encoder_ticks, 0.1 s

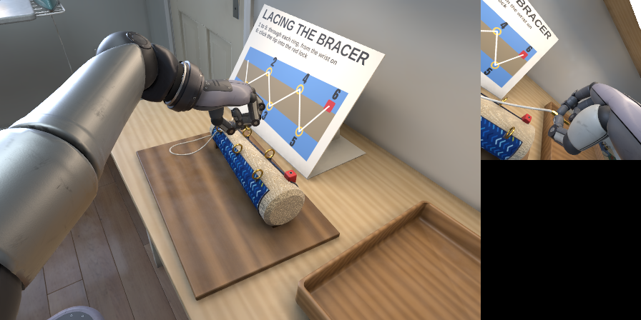R joints 159 64 38 124 61 74 -98, 503 -262 219, 32 -14 -94, 84 -41 35, 0, tips 15 35 89, 15 49 92, 6 37 56, -8 35 50. Torso joints 655. Base. Camera 208 -573 509, 52 57 -63, 74 -67 1
3852,2782,2485,3460,2745,2889,935,0,15,35,89,15,49,92,6,37,56,-8,35,50,655,0,0,2048

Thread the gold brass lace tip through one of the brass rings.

3882,2963,2582,3489,2752,3001,754,1,16,39,87,15,47,91,6,37,55,-8,35,49,654,0,0,2048
